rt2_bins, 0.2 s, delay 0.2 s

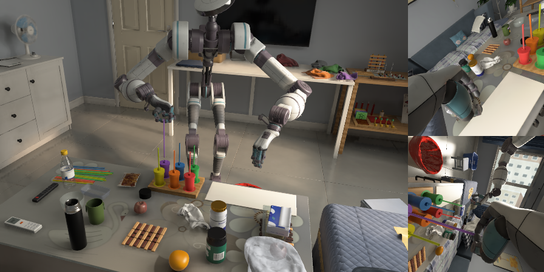R 612 -269 356, 92 0 -39, 1 100 2, 0, tips 25 48 133, 27 68 135, 9 55 83. L 799 209 219, 0 0 -100, -77 64 0, 21, tips 21 -37 153, 30 -79 155, 6 -79 155. Camera 2145 -167 967, -91 7 -41, 6 100 3

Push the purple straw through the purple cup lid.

0 128 128 127 129 126 128 255 128 128 128 128 128 128 128 128 128 128 128 128 128 128 128 208 128 128 128 128 128 128 128 128 128
